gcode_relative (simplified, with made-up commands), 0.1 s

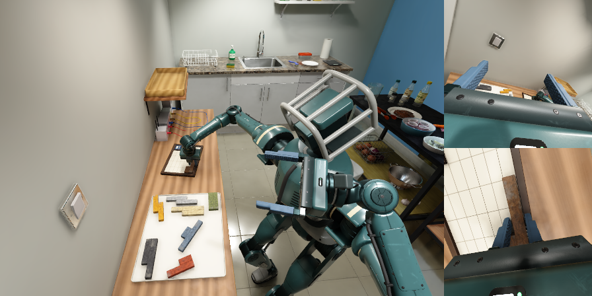R 324 -562 30, -17 -28 -94, -86 51 0, 27. L 353 131 536, 75 -66 -7, -59 -71 39, 110. Base. Camera 589 404 880, -34 -72 -60, -91 42 1

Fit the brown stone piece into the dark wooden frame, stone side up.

T1 G91 G1 X0.0 Y0.0 Z0.0 A0.0 B0.0 C0.0 S37.2
